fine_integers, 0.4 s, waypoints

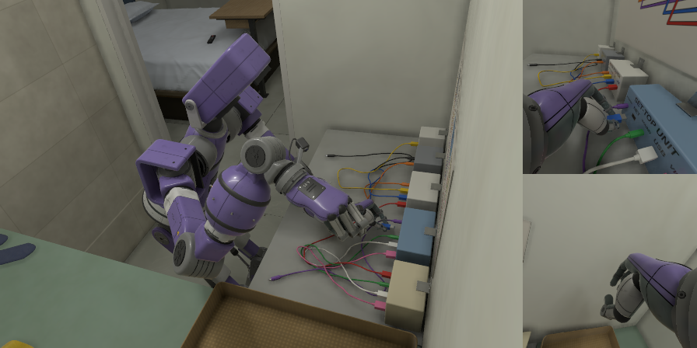R 607 -368 447, 46 -6 -89, 78 -45 43, 10, tips 17 29 107, 18 65 108, 7 43 74, -10 41 66. L 608 38 57, 66 3 -75, 2 -100 -2, 2, tips 19 -35 125, 19 -59 126, 7 -45 62, -10 -43 56. Base. Camera 724 -865 1015, -39 68 -62, 91 38 -15
60661,-36775,44743,23942,14457,5348,1013,1749,2892,10666,1750,6486,10763,662,4325,7444,-1028,4061,6569,60784,3781,5746,-29162,-115,-10926,202,1861,-3490,12484,1917,-5894,12625,652,-4488,6220,-993,-4304,5575,0,0,0

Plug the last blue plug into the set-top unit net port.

60676,-36756,44764,23975,14416,5306,1032,1742,2815,10626,1744,6550,10805,661,4334,7462,-1030,4071,6491,62125,3579,5533,-29167,48,-10190,0,2144,-5480,11785,1869,-3943,11865,649,-4490,6212,-991,-4308,5568,0,-37,0
